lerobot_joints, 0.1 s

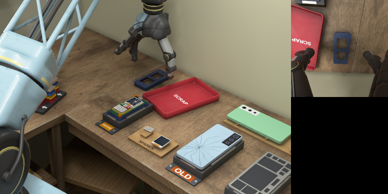R joints -7 53 13 73 -12 55 -60, 860 201 78, 0 1 -100, 15 99 1, 127, tips 0 -77 177, 30 121 161, 0 73 178, -30 125 157. Torso joints 476. Camera -268 -545 806, 70 47 -53, 57 -82 2
{"j1.pos": -6.6, "j2.pos": 53.2, "j3.pos": 13.0, "j4.pos": 72.6, "j5.pos": -12.1, "j6.pos": 55.4, "j7.pos": -60.1, "grip.pos": 84, "thumb_x.pos": 0.0, "thumb_y.pos": -77.2, "thumb_z.pos": 176.6, "index_x.pos": 30.3, "index_y.pos": 120.5, "index_z.pos": 160.7, "middle_x.pos": 0.0, "middle_y.pos": 73.4, "middle_z.pos": 178.4, "ring_x.pos": -30.3, "ring_y.pos": 124.8, "ring_z.pos": 157.0, "t1.pos": 475.6}

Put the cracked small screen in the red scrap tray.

{"j1.pos": -6.3, "j2.pos": 52.1, "j3.pos": 13.0, "j4.pos": 74.9, "j5.pos": -12.0, "j6.pos": 54.5, "j7.pos": -59.9, "grip.pos": 74, "thumb_x.pos": 0.0, "thumb_y.pos": -71.3, "thumb_z.pos": 175.6, "index_x.pos": 30.3, "index_y.pos": 123.9, "index_z.pos": 157.6, "middle_x.pos": 0.0, "middle_y.pos": 62.2, "middle_z.pos": 177.9, "ring_x.pos": -30.3, "ring_y.pos": 125.2, "ring_z.pos": 156.4, "t1.pos": 475.6}
